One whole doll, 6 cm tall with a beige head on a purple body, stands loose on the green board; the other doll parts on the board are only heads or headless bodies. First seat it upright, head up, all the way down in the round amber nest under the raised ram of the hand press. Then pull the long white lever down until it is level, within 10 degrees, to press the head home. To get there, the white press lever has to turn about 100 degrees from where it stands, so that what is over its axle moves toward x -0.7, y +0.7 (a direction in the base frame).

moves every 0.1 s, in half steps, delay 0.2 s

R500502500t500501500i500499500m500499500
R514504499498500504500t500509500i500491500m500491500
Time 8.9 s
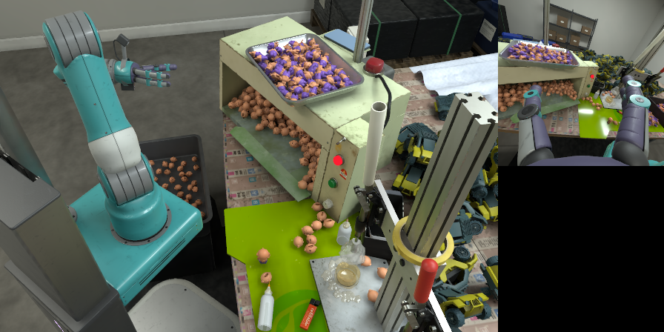C545 R448638472600507503505469405106t500437622i510562623m490562623e418592428

R534506494495498512500t500512500i500488500m500488500
R555510488493496520500t500511499i500489499m500489499
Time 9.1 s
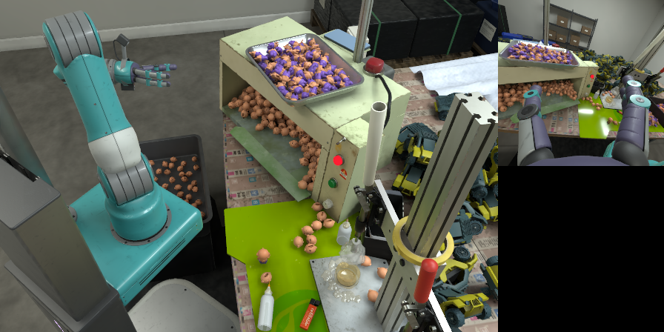C545 R449638472600508503505468405105t500439623i510559624m490559624e419592427

R569516483490494527500t500508499i500490499m500490499
R578524477490494531500t500506500i500489500m500489500
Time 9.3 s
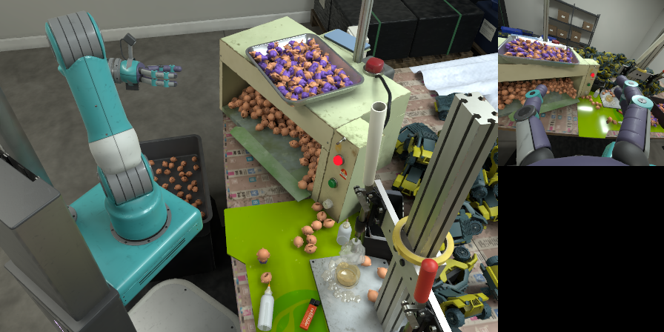C545 R455639471599515503508466406088t500448623i510551624m490551624e423591423

R582530474490492533500t500506500i500488500m500488500
R586536470489492535500t500506500i500495500m500495500
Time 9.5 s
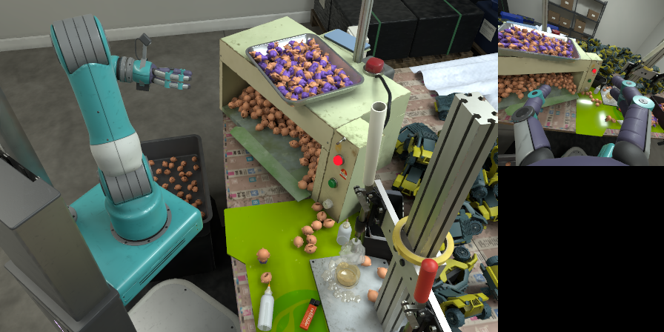C545 R464642468596526505515463408078t500452622i510545623m490545623e428590415

R589540466489490535500t500507500i500495500m500495500
R587542462490488533500t500508500i500496500m500496500
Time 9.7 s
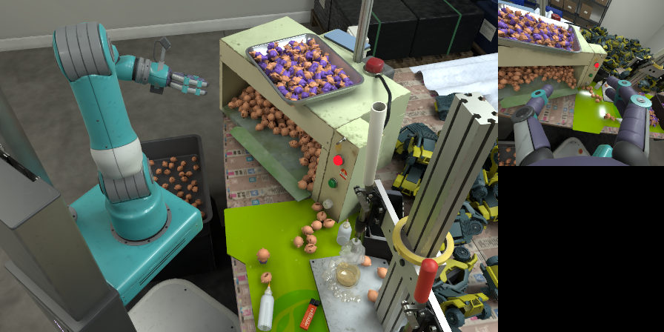C545 R470645466593536506520462410070t500454622i510539623m490539623e429589411

R585542458490488529500t500501500
R585544456490488527500t500513500i500486499m500486499
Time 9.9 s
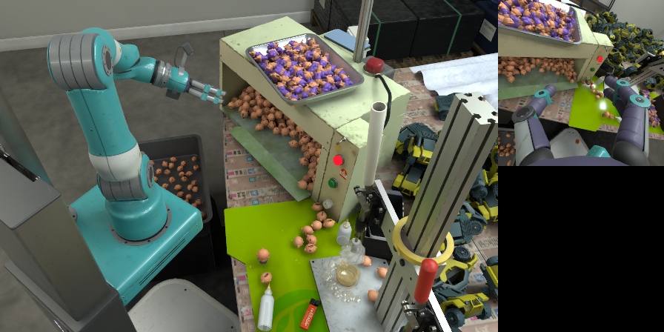C545 R480649462588548508528462412065t500458622i510538623m490538623e430589403

R585548456492488524500t500502500i500499500m500499500
R581552454496486522500t500502500
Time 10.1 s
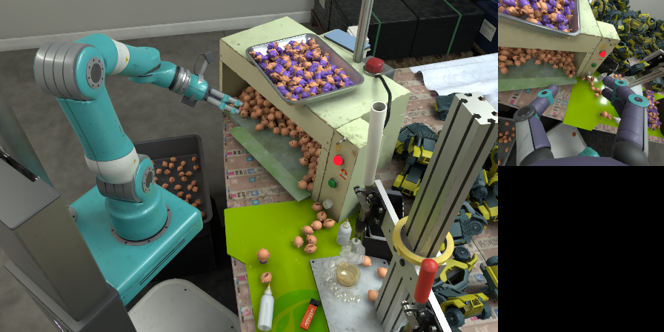C545 R489654458581557509536462415060t500461622i510535623m490535623e427590398

R580556450499486520500
R576560445503486518500
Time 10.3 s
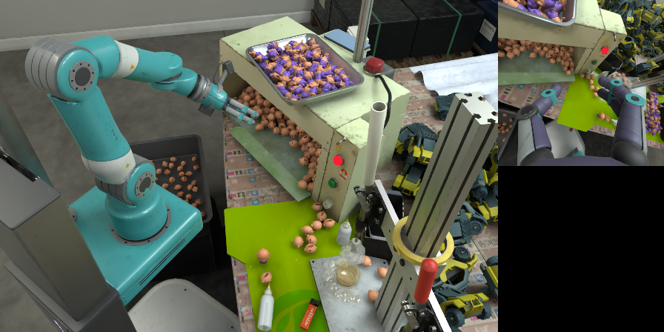C545 R500661452574566512545465418053t500465623i510532623m490532623e423590401

R570566441507484517500
R557570432511482515500
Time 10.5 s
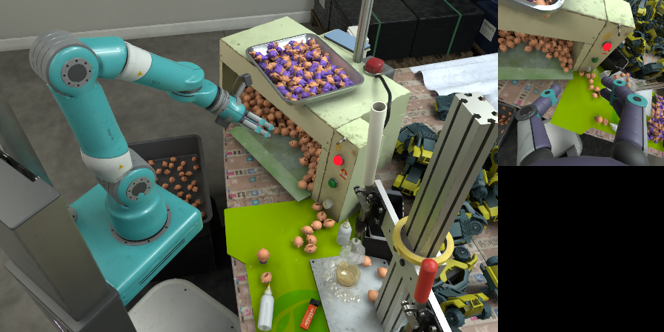C545 R506665448570570515550467420055t500464623i510534623m490534623e423590403

R543572425513482513500
R526572418517480509500
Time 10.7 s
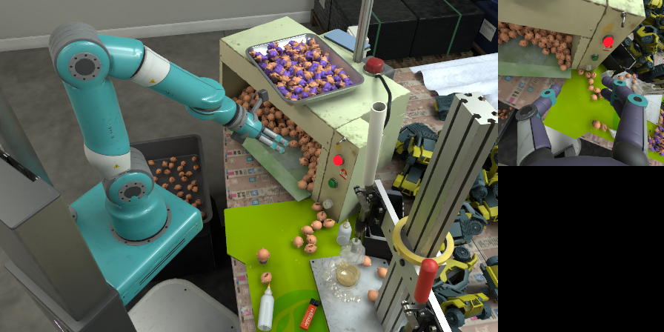C545 R514674439562574524559476423056t500464623i510534623m490534623e432589410

R510570414522480508500
R492568413524480506500
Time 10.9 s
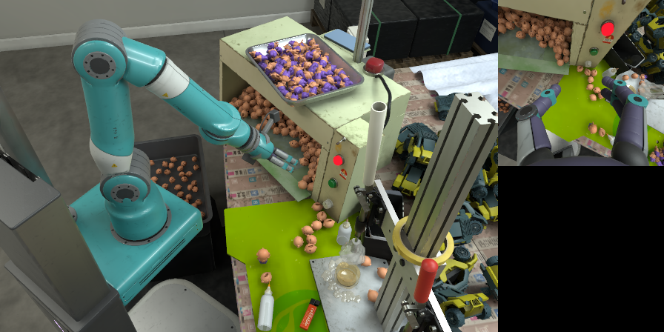C545 R518682431557575533565483426056t500464623i510535623m490535623e442590410

R478568414522482502500
R466568419522486498500
